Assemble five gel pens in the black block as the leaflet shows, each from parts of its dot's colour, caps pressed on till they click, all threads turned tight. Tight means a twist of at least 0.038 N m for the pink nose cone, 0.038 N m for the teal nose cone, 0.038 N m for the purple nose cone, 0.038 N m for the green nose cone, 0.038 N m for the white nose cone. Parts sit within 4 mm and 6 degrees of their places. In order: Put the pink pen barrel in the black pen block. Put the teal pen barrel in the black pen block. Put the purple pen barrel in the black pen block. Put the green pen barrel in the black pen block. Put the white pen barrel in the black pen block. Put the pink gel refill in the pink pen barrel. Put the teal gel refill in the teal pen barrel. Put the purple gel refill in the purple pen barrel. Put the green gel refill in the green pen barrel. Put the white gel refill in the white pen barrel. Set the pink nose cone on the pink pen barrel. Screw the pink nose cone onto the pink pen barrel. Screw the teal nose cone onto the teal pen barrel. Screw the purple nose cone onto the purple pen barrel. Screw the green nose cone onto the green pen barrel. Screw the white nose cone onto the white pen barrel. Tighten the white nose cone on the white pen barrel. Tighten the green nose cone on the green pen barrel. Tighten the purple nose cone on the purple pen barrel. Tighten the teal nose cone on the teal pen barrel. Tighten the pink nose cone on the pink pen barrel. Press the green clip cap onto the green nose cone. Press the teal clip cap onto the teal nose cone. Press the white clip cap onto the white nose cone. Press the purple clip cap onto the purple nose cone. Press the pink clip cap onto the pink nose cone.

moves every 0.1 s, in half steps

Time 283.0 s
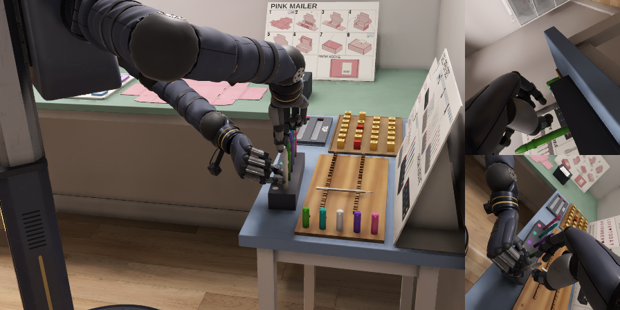C523 R522616537500600501514499599019t515530624i524564625m506564625r490540566l479539560e476545452 L522638539592526471530500595009t515471624i515436625m507457574r490460566l478461560e445605642

L506502498500498500500
L504500499
hold
hold
Lt500496500i500504500
Lt500495500i500505500
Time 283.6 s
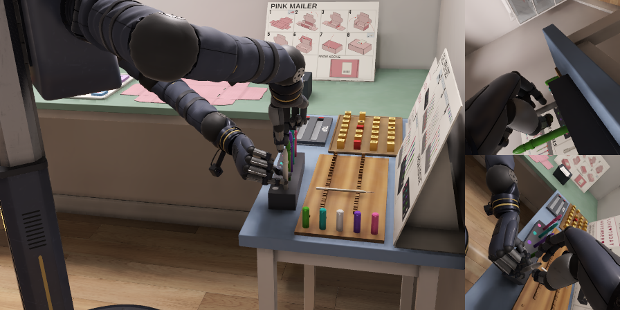C523 R522616537500600501514499599019t515530624i524564625m506564625r490540566l479539560e476545452 L523638539592526472529500596008t515470624i515437626m507457574r490460566l478461560e445605641

Li501505500
Lt500495500i501506500
Lt500496500i501505500
Lt500495500i500506500
Lt501488496i502513495m500500499r500500499l500500499
